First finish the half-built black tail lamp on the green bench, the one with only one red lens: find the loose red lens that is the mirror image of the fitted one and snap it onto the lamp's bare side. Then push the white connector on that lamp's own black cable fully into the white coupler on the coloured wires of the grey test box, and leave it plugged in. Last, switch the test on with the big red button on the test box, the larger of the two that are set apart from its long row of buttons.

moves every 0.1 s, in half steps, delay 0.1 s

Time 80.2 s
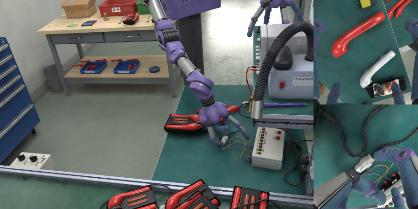C532 R544723524530594484578466448055t500535622i537500679m500610679r463500679 L610624573500600500400500494196t500610679i610500679m500390679r390500679

hold
hold
Ri501500500
hold
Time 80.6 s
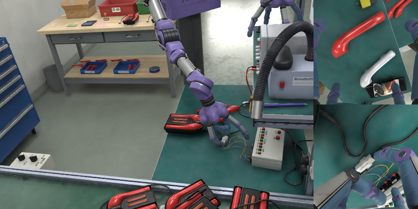C532 R544723524531594484578466448055t500535622i536500679m500610679r463500679 L610624573500600500400500494196t500610679i610500679m500390679r390500679

hold
hold
hold
R500500500
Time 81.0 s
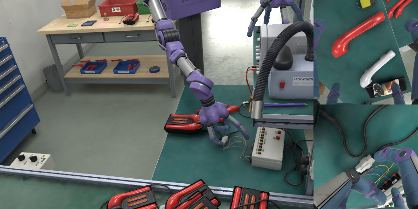C532 R544723524530594484578466448055t500535622i536500678m500610679r463500679 L610624573500600500400500494196t500610679i610500679m500390679r390500679

hold
hold
hold
hold
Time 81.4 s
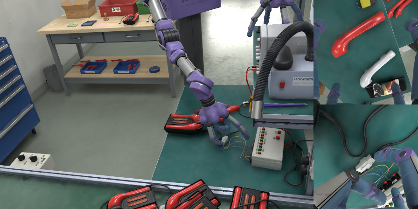C532 R544723524530594484578466448056t500534622i536500678m500610679r463500679 L610624573500600500400500494196t500610679i610500679m500390679r390500679

hold
hold
hold
hold
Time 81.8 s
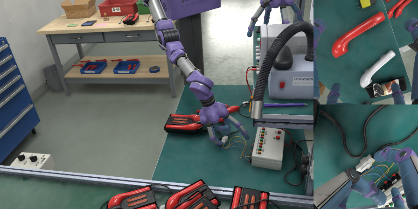C532 R544723524530594484578466448055t500535622i536500678m500610679r463500679 L610624573500600500400500494196t500610679i610500679m500390679r390500679

hold
hold
hold
hold
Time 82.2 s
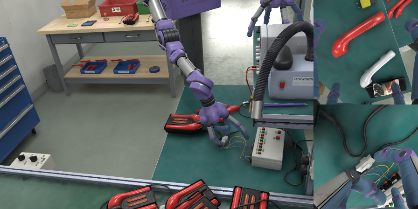C532 R544723524530594484578466448056t500534622i536500678m500610679r463500679 L610624573500600500400500494196t500610679i610500679m500390679r390500679

hold
hold
hold
hold
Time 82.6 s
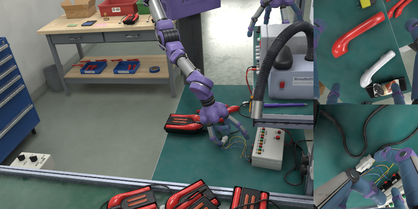C532 R544723524530594484578466448055t500535622i536500679m500610679r463500679 L610624573500600500400500494196t500610679i610500679m500390679r390500679

hold
hold
hold
hold
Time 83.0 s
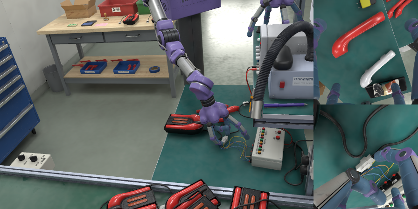C532 R544723524530594484578466448055t500535622i537500679m500610679r463500679 L610624573500600500400500494196t500610679i610500679m500390679r390500679

hold
hold
hold
hold
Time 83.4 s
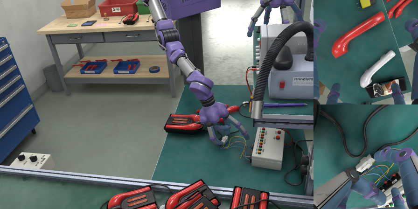C532 R544723524530594484578466448055t500535622i537500679m500610679r463500679 L610624573500600500400500494196t500610679i610500679m500390679r390500679

hold
hold
hold
hold
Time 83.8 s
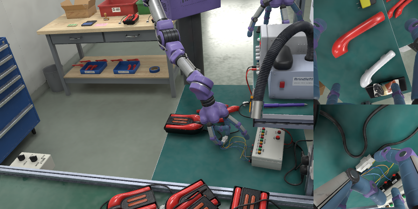C532 R544723524530594484578466448055t500535622i537500679m500610679r463500679 L610624573500600500400500494196t500610679i610500679m500390679r390500679

hold
hold
hold
hold
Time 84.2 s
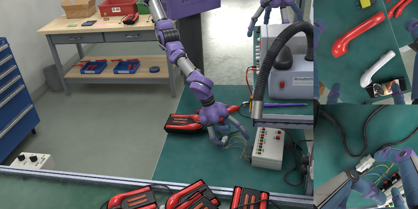C532 R544723524530594484578466448056t500534622i537500679m500610679r463500679 L610624573500600500400500494196t500610679i610500679m500390679r390500679

hold
hold
hold
hold
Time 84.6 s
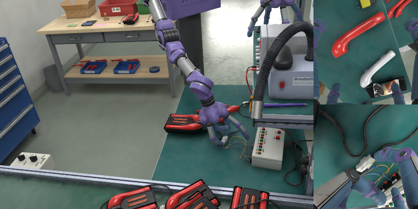C532 R544723524530594484578466448055t500535622i537500679m500610679r463500679 L610624573500600500400500494196t500610679i610500679m500390679r390500679

hold
hold
hold
hold
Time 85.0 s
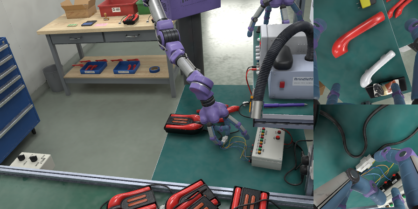C532 R544723524530594484578466448056t500534622i537500679m500610679r463500679 L610624573500600500400500494196t500610679i610500679m500390679r390500679

hold
hold
hold
hold
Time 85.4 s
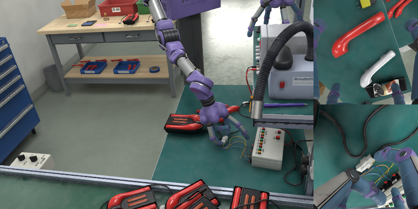C532 R544723524530594484578466448055t500535622i537500679m500610679r463500679 L610624573500600500400500494196t500610679i610500679m500390679r390500679

hold
hold
hold
hold
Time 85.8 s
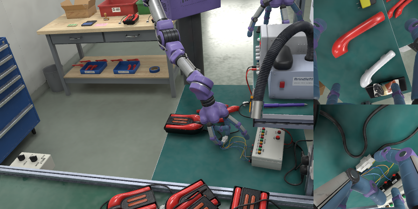C532 R544723524530594484578466448055t500535622i537500679m500610679r463500679 L610624573500600500400500494196t500610679i610500679m500390679r390500679

hold
hold
hold
hold
